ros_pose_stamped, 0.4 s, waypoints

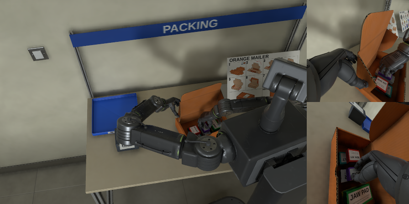R 416 -6 60, -6 -7 -100, 65 76 -9, 17, tips 13 24 105, 18 53 105, 3 55 105, -10 55 102, -23 57 92. L 501 114 173, -33 -50 -80, -83 56 0, 64, tips 11 -1 104, 18 -77 105, 3 -78 105, -10 -79 102, -23 -79 90. Base. Camera -333 519 1327, 62 -20 -76, -36 -93 -5
right_pose: {position: {x: 0.4164, y: -0.0055, z: 0.0600}, orientation: {x: -0.345, y: -0.937, z: 0.044, w: 0.016}}
right_gripper: {position: 0.0173}
right_thumb: {thumb_x: 0.0131, thumb_y: 0.0241, thumb_z: 0.1048}
right_index: {index_x: 0.0176, index_y: 0.0534, index_z: 0.1053}
right_middle: {middle_x: 0.0032, middle_y: 0.0547, middle_z: 0.1052}
right_ring: {ring_x: -0.0103, ring_y: 0.0550, ring_z: 0.1023}
right_little: {little_x: -0.0231, little_y: 0.0570, little_z: 0.0922}
left_pose: {position: {x: 0.5005, y: 0.1142, z: 0.1725}, orientation: {x: 0.444, y: -0.839, z: 0.149, w: 0.277}}
left_gripper: {position: 0.0638}
left_thumb: {thumb_x: 0.0107, thumb_y: -0.0010, thumb_z: 0.1044}
left_index: {index_x: 0.0177, index_y: -0.0769, index_z: 0.1052}
left_middle: {middle_x: 0.0031, middle_y: -0.0778, middle_z: 0.1047}
left_ring: {ring_x: -0.0105, ring_y: -0.0787, ring_z: 0.1021}
left_little: {little_x: -0.0234, little_y: -0.0794, little_z: 0.0901}
base: {forward: 0.0000, left: 0.0000, turn_left: 0.000}

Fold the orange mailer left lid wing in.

right_pose: {position: {x: 0.4160, y: -0.0067, z: 0.0528}, orientation: {x: -0.346, y: -0.937, z: 0.050, w: 0.019}}
right_gripper: {position: 0.0249}
right_thumb: {thumb_x: 0.0128, thumb_y: 0.0234, thumb_z: 0.1048}
right_index: {index_x: 0.0176, index_y: 0.0645, index_z: 0.1063}
right_middle: {middle_x: 0.0033, middle_y: 0.0595, middle_z: 0.1062}
right_ring: {ring_x: -0.0103, ring_y: 0.0554, ring_z: 0.1023}
right_little: {little_x: -0.0230, little_y: 0.0577, little_z: 0.0922}
left_pose: {position: {x: 0.4997, y: 0.1000, z: 0.1732}, orientation: {x: 0.495, y: -0.761, z: 0.229, w: 0.351}}
left_gripper: {position: 0.0519}
left_thumb: {thumb_x: 0.0128, thumb_y: -0.0053, thumb_z: 0.1043}
left_index: {index_x: 0.0179, index_y: -0.0718, index_z: 0.1052}
left_middle: {middle_x: 0.0036, middle_y: -0.0715, middle_z: 0.1055}
left_ring: {ring_x: -0.0104, ring_y: -0.0719, ring_z: 0.1021}
left_little: {little_x: -0.0234, little_y: -0.0735, little_z: 0.0915}
base: {forward: 0.0001, left: 0.0000, turn_left: 0.000}
